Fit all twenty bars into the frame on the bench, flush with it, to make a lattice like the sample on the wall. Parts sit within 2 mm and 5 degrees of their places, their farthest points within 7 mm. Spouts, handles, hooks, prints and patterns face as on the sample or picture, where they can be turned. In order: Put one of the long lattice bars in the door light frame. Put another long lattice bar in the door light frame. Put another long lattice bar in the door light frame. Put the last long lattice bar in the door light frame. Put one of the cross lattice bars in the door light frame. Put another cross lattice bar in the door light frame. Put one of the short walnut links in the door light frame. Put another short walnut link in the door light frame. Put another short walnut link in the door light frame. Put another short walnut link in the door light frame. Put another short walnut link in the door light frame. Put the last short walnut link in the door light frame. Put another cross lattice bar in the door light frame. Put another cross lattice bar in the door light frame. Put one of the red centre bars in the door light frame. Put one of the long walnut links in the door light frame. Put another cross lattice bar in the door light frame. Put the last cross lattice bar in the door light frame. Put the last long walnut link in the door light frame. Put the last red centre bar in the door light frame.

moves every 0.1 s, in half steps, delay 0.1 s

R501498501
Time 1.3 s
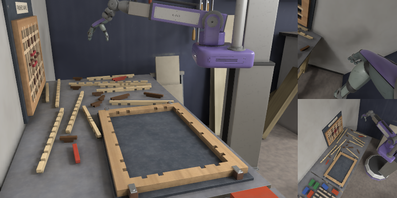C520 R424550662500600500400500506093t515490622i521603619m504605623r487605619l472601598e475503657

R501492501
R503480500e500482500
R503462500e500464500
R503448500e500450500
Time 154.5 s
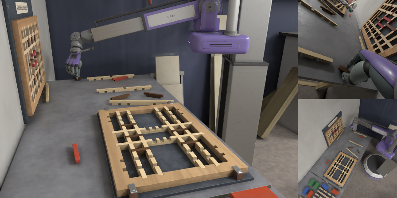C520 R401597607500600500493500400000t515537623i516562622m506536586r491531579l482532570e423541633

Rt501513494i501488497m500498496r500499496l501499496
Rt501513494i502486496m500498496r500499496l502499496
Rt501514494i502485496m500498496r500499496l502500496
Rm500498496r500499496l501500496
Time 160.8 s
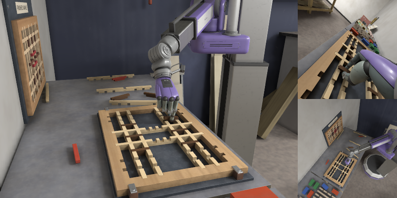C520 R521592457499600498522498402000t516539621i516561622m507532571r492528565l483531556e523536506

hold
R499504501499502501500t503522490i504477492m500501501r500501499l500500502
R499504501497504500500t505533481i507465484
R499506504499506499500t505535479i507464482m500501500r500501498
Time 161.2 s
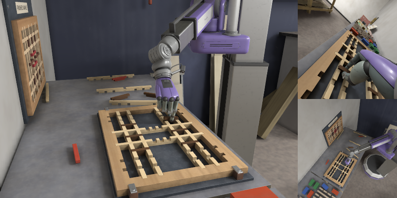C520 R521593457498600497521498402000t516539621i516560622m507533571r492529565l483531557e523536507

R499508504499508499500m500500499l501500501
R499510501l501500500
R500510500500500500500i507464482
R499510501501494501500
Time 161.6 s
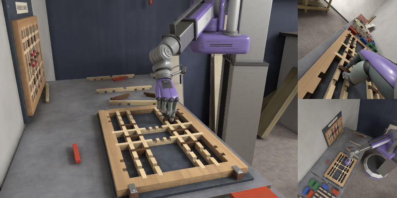C520 R520593457499600496517497402000t515540621i516560622m507533571r492529565l483531557e524537508

R497512503501490501500
R497516503500494500500
R497520503500500500500
hold
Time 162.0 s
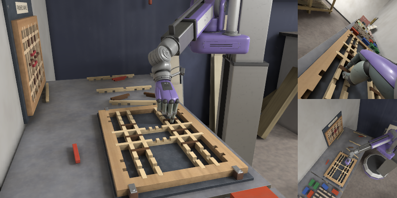C520 R520595457499600497521497402000t515540621i516560622m507533571r492529564l483531556e523538507

hold
R500506503t504527486i505472488m500500499
R500500503t501510496i501490497m500500499r500500499
R499498501t500499500i500501500m500500501r500500501
R499498501m500500501r499500500
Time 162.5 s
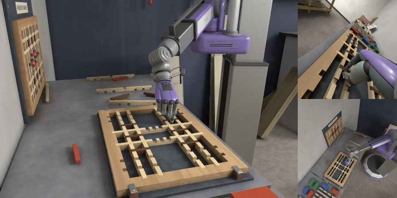C520 R520595458499600497520497402000t515540621i516561622m507533570r492529564l483531556e523539507

Rt500499500r500500499
R500494503i500499500r500500499
R499474504t500498499i499502500
R493454507500502500500t500496499i499503500
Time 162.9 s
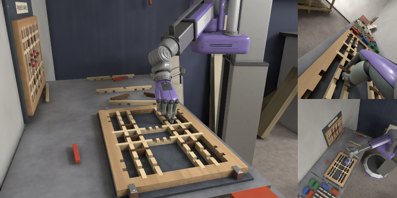C520 R520595458498600497521497402000t515537622i516563622m507533571r493529565l483531557e523539507

R468448519500512500500t500497500
R438456534500522500500t500495501m500500505r500500503l500500506
R413470549500530500500t500493501i500505500m500501505r499500503l499500505
R401484555500532500500t500490500i500508500m499502511r499501509l499501509
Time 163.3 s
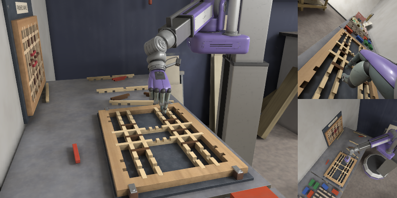C520 R512586462498600497511497401001t515533621i515565623m507533574r493529567l483530559e520531511

R394492556501534499500t500489500i500510500m499502507l500501505
R393496557501536499500t500489500i500511500m500503505r500502506
R394498556500536500500t500489501i500511500m500501503r500501503l500501502
R394500559501536501500t500488500i500511499m500501503r500501503l500501506
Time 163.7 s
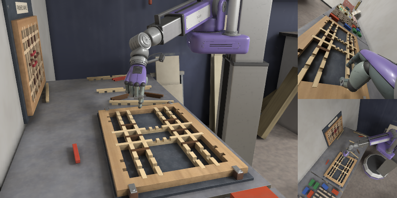C520 R494584472499600498490498401019t515521622i515576623m506535582r492530575l482531565e508529521

R394500559501536501500t500488500i500511499
R393500557501536501500t500491500i500508499m500501502
R393498557501536501500i500504499m500500502
R393498557501536501500i500501500
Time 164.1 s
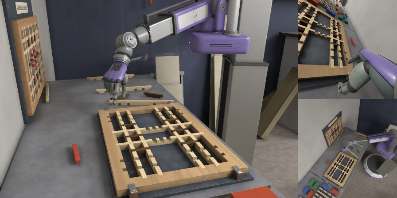C520 R473584483499600498466498406040t515508622i515589622m506536585r492531578l482532570e497529530

R393498557500536500500t500499500
R394498556500536500500
R396498557501536501500
R394498559501536501500
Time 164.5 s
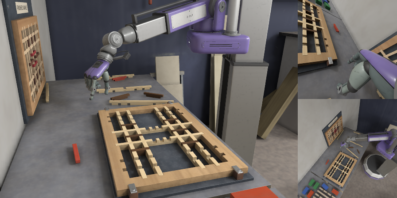C520 R449584496500600499442499419043t515505622i515590622m506536586r492531578l482532570e484529536

R392498559501536501500
R393498557501536501500
R393500557501536501500
R393500557500536500500
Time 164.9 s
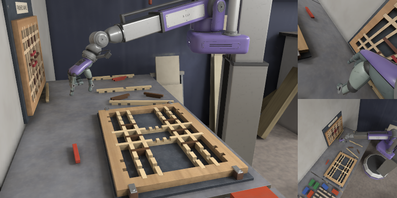C520 R431584506500600500426499433043t515505622i515590622m506536586r492531578l482532570e470529542

R393504557500536500500
R399508555501536501500
R408518550501532501500
R424524540501526501500
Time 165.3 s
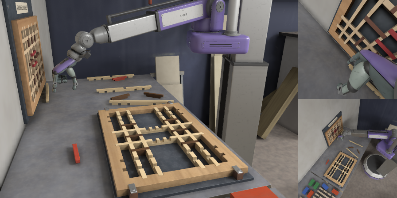C520 R408586519500600500410500456043t515505622i515590622m506536586r492531578l482532570e454530547

R451530527500516500500
R475530514501510501500
R492518506
R499506501
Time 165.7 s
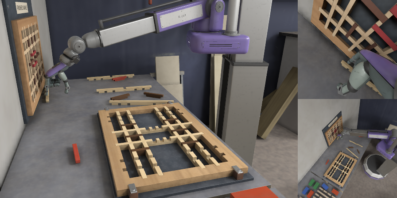C520 R399591523501600500406501465043t515505622i515590622m506536586r492531578l482532570e445536548

R501498501499500501500
hold
hold
R493502499
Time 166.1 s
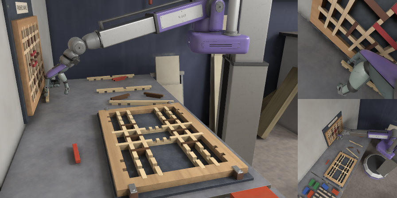C520 R398592524500600500406500466043t515505622i515590622m506536586r492531578l482532570e445537548

R486506494
R484510493
R490512496
R496514499
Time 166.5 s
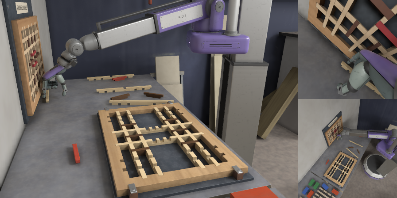C520 R396594522500600500406500466043t515505622i515590622m506536586r492531578l482532570e443538547

R499514501
R501512501
R503508503
R507502504500498500500
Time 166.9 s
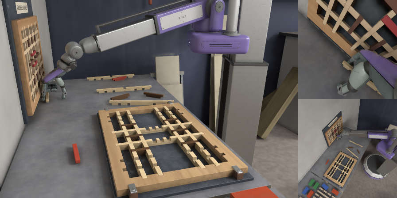C520 R395597522500600500406500466043t515505622i515590622m506536586r492531578l482532570e442541547

R513500507500494500500
R518498513500488500500
R526498517500482500500
R531496522500476500500
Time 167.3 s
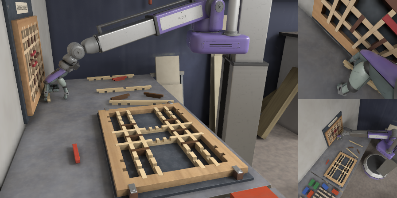C520 R398598524500600500408500461043t515505622i515590622m506536586r492531578l482532570e443542549

R537496528500474500500
R541496535500472500500
R546498539500472500500
R543498539499474499500
